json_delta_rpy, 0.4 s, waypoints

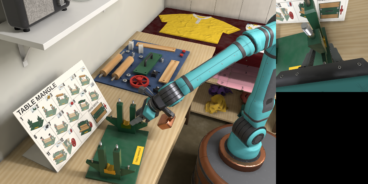R 597 368 100, 67 7 -74, 11 -99 1, 43. Base. Camera 299 1205 934, 25 -75 -61, -94 -33 1

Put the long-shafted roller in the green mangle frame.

{"arm": {"position": {"x": -31.4, "y": -20.7, "z": 62.4}, "rotation": {"roll": 2.6, "pitch": 1.3, "yaw": -2.0}}, "base": {"forward": 0.0, "left": -0.1, "turn_left": 0.0}}
